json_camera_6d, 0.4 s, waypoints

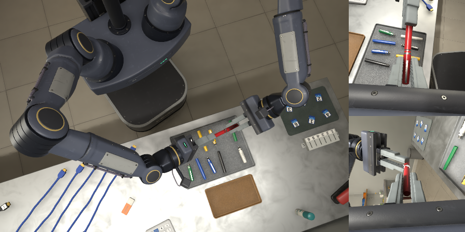R 115 71 827, 86 -37 34, -13 49 86, 11. L 188 38 845, -67 45 60, -44 -88 18, 12. Base. Camera 1011, 0 -20 -98
{"right": {"position": [0.115, 0.071, 0.827], "rotation": [0.489, 0.788, -0.375, -0.130, 0.491, 0.861], "gripper": 0.011}, "left": {"position": [0.188, 0.038, 0.845], "rotation": [-0.606, 0.143, -0.782, -0.435, -0.883, 0.176], "gripper": 0.012}, "base": [0.000, 0.000, 0.000]}

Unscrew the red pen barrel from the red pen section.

{"right": {"position": [0.116, 0.072, 0.827], "rotation": [0.398, 0.106, -0.911, 0.304, 0.922, 0.240], "gripper": 0.000}, "left": {"position": [0.188, 0.038, 0.844], "rotation": [-0.609, 0.144, -0.780, -0.433, -0.884, 0.175], "gripper": 0.000}, "base": [0.000, 0.000, 0.000]}
